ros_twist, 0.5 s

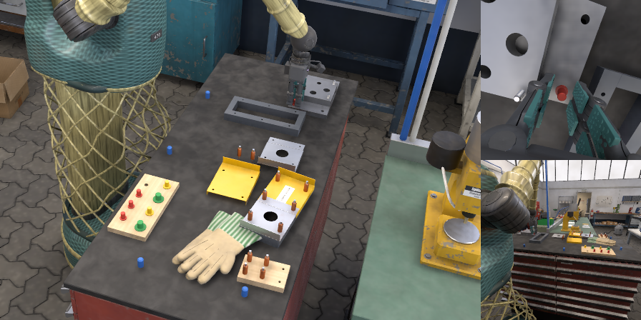R 672 168 45, 1 -1 -100, 22 -98 1, 30. Base. Camera 1363 -1544 1214, -36 69 -62, 86 50 7

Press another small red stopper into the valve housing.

twist: {linear: {x: -0.001, y: -0.003, z: 0.043}, angular: {x: 0.00, y: 0.00, z: 0.00}}
gripper: {position: 0.030}
cmd_vel: {linear: {x: 0.000, y: 0.000}, angular: {z: 0.000}}
